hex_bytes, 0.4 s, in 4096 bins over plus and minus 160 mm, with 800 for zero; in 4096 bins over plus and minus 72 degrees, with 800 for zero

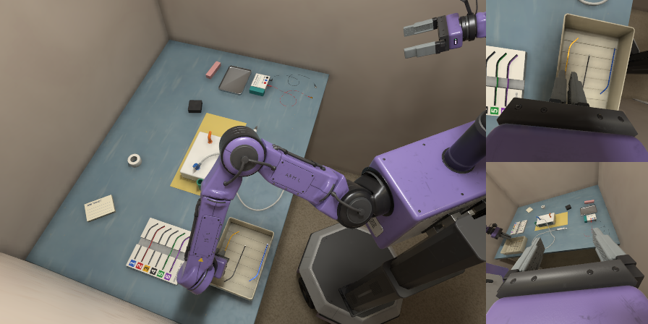R 440 659 748, -88 44 18, 25 11 96, 94. L -121 1008 240, 16 89 44, 93 1 -37, 10. Base. Camera 1894, -4 87 49, 100 5 0

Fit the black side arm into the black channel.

80080080080080080000077F9689967FE801807E51800800800
